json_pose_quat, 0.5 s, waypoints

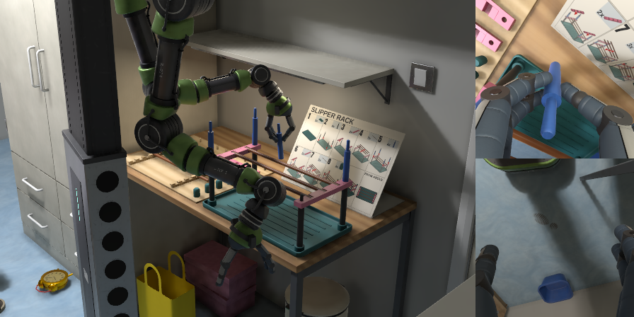R 152 -407 79, 0 0 -100, 100 0 0, 126, tips 0 -75 146, 12 74 147, -12 74 147. L 577 139 201, 7 1 -100, 75 -66 4, 8, tips 0 13 145, 12 -11 146, -12 -12 146. Base. Camera -502 -1652 1007, 42 82 -39, 89 -45 0
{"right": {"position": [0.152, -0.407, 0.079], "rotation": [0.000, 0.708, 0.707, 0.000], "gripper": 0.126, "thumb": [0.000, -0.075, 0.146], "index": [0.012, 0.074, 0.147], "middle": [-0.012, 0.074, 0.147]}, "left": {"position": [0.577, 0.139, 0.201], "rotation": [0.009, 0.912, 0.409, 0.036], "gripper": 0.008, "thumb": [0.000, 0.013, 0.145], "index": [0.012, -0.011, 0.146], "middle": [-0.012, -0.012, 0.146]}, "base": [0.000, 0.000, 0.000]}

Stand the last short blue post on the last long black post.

{"right": {"position": [0.152, -0.408, 0.079]}, "left": {"position": [0.514, -0.051, 0.282], "rotation": [0.001, 0.959, 0.281, 0.031], "gripper": 0.000, "thumb": [0.000, -0.001, 0.138], "index": [0.012, 0.000, 0.141], "middle": [-0.012, 0.000, 0.141]}}
